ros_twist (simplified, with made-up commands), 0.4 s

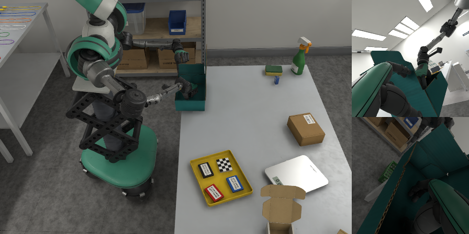R 477 -51 767, 15 1 -99, 10 99 3, 44, tips 14 24 122, 23 87 125, 6 79 125, -10 40 64, -21 39 59. L 423 150 837, 11 -83 -55, -24 52 -82, 96, tips 15 10 124, 23 -103 125, 6 -104 125, -10 -40 66, -22 -39 59. Base. Camera 534 -1372 1917, -8 71 -70, 100 5 -6

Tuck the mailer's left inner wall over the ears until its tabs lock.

right_twist: {linear: {x: 0.000, y: 0.000, z: 0.000}, angular: {x: 0.00, y: 0.00, z: 0.00}}
right_gripper: {position: 0.052}
right_thumb: {thumb_x: 0.000, thumb_y: 0.000, thumb_z: 0.000}
right_index: {index_x: 0.000, index_y: 0.000, index_z: 0.000}
right_middle: {middle_x: 0.000, middle_y: 0.000, middle_z: 0.000}
right_ring: {ring_x: 0.000, ring_y: 0.000, ring_z: 0.000}
right_little: {little_x: 0.000, little_y: 0.000, little_z: 0.000}
left_twist: {linear: {x: 0.024, y: -0.032, z: 0.008}, angular: {x: 0.24, y: -0.07, z: -0.06}}
left_gripper: {position: 0.074}
left_thumb: {thumb_x: 0.000, thumb_y: -0.043, thumb_z: 0.006}
left_index: {index_x: 0.001, index_y: 0.031, index_z: 0.007}
left_middle: {middle_x: 0.000, middle_y: 0.027, middle_z: 0.003}
left_ring: {ring_x: 0.000, ring_y: 0.000, ring_z: -0.007}
left_little: {little_x: 0.002, little_y: -0.003, little_z: -0.005}
cmd_vel: {linear: {x: 0.000, y: 0.000}, angular: {z: 0.000}}
